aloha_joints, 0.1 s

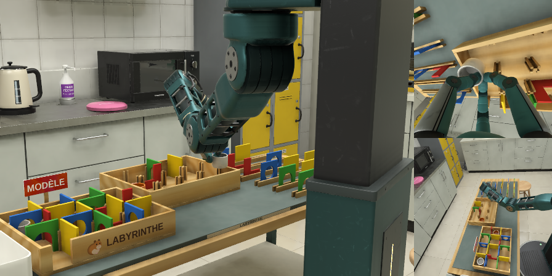R joints 38 52 66 -52 -114 -87, 455 -421 110, 5 -25 -97, 87 49 -8, 0, tips 0 -9 152, 7 4 152, -6 4 151. Torso joints 586. Base. Camera -377 865 486, 54 -82 -20, -83 -55 0
[0.660, 0.902, 1.157, -0.904, -1.997, -1.517, 0.00, 0.000, -0.009, 0.152, 0.007, 0.004, 0.152, -0.006, 0.004, 0.151, 0.586, 0.000, 0.000, 0.000]

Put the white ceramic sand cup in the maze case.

[0.662, 0.916, 1.106, -0.891, -1.992, -1.505, 0.03, 0.001, 0.010, 0.141, -0.009, -0.013, 0.138, 0.005, -0.007, 0.142, 0.586, 0.000, 0.000, 0.000]
